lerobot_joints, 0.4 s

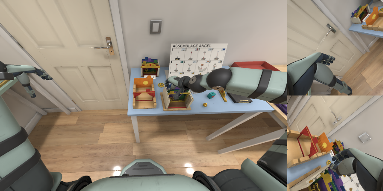R joints 142 48 45 124 37 13 -43, 514 -165 959, 22 6 -97, 89 38 23, 9, tips 14 40 102, 18 64 105, 3 59 105, -8 27 57. L joints 155 -9 -73 106 -70 -24 -7, 420 399 1091, 0 0 -100, -100 0 0, 81, tips 13 10 103, 18 -89 104, 3 -89 105, -11 -90 102. Torso joints 633. Base. Camera 129 -4 1362, 64 -2 -77, -3 -100 0
{"right_j1.pos": 141.7, "right_j2.pos": 48.3, "right_j3.pos": 45.4, "right_j4.pos": 123.9, "right_j5.pos": 36.5, "right_j6.pos": 13.2, "right_j7.pos": -43.0, "right_grip.pos": 11, "right_thumb_x.pos": 14.2, "right_thumb_y.pos": 39.9, "right_thumb_z.pos": 101.9, "right_index_x.pos": 17.9, "right_index_y.pos": 63.7, "right_index_z.pos": 105.1, "right_middle_x.pos": 3.2, "right_middle_y.pos": 58.5, "right_middle_z.pos": 105.2, "right_ring_x.pos": -7.7, "right_ring_y.pos": 27.3, "right_ring_z.pos": 56.6, "left_j1.pos": 155.4, "left_j2.pos": -8.8, "left_j3.pos": -73.0, "left_j4.pos": 106.1, "left_j5.pos": -70.2, "left_j6.pos": -23.5, "left_j7.pos": -7.3, "left_grip.pos": 100, "left_thumb_x.pos": 12.6, "left_thumb_y.pos": 10.3, "left_thumb_z.pos": 103.3, "left_index_x.pos": 17.7, "left_index_y.pos": -89.0, "left_index_z.pos": 104.3, "left_middle_x.pos": 3.3, "left_middle_y.pos": -89.5, "left_middle_z.pos": 105.3, "left_ring_x.pos": -10.5, "left_ring_y.pos": -90.1, "left_ring_z.pos": 102.1, "t1.pos": 632.9, "forward.pos": 0.0, "left.pos": 0.0, "turn_left.pos": 0.0}

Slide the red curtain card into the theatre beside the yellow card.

{"right_j1.pos": 135.2, "right_j2.pos": 28.8, "right_j3.pos": 52.5, "right_j4.pos": 117.8, "right_j5.pos": 39.3, "right_j6.pos": 17.0, "right_j7.pos": -28.1, "right_grip.pos": 10, "right_thumb_x.pos": 14.2, "right_thumb_y.pos": 39.1, "right_thumb_z.pos": 102.1, "right_index_x.pos": 17.2, "right_index_y.pos": 63.8, "right_index_z.pos": 104.9, "right_middle_x.pos": 3.2, "right_middle_y.pos": 58.6, "right_middle_z.pos": 105.2, "right_ring_x.pos": -7.2, "right_ring_y.pos": 26.9, "right_ring_z.pos": 57.2, "left_j1.pos": 155.3, "left_j2.pos": -8.8, "left_j3.pos": -73.1, "left_j4.pos": 106.5, "left_j5.pos": -70.2, "left_j6.pos": -23.3, "left_j7.pos": -7.6, "left_grip.pos": 100, "left_thumb_x.pos": 12.6, "left_thumb_y.pos": 10.3, "left_thumb_z.pos": 103.3, "left_index_x.pos": 17.7, "left_index_y.pos": -89.0, "left_index_z.pos": 104.3, "left_middle_x.pos": 3.3, "left_middle_y.pos": -89.5, "left_middle_z.pos": 105.3, "left_ring_x.pos": -10.5, "left_ring_y.pos": -90.1, "left_ring_z.pos": 102.1, "t1.pos": 634.5, "forward.pos": 0.1, "left.pos": -0.2, "turn_left.pos": 0.0}
